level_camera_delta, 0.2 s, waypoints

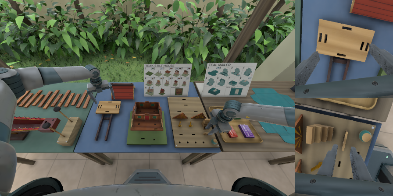R 416 698 294, 0 100 0, 5 0 -100, 32. L -331 648 527, 0 100 0, 94 0 34, 128. Base. Head 0 50. Camera 1550, 0 77 64, 100 0 0

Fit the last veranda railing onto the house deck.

R514518499500506499500 L500500500 B500500500
